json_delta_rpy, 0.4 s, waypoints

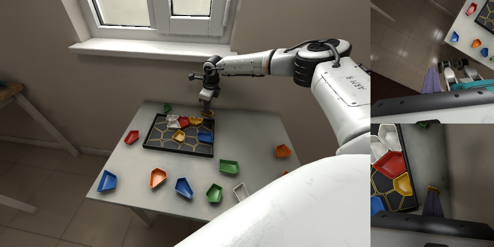R 586 -399 30, 12 -9 -99, 57 -81 14, 0. L 326 297 321, 0 0 -100, 0 -100 0, 0. Base. Head -28 46. Camera 141 -38 514, 62 -33 -72, -47 -88 0

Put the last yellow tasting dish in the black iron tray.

{"right": {"position": {"x": -0.2, "y": 0.0, "z": -3.7}, "rotation": {"roll": 0.0, "pitch": -0.1, "yaw": 0.0}, "grip": 0.07}, "base": {"forward": 0.1, "left": 0.0, "turn_left": 0.0}}
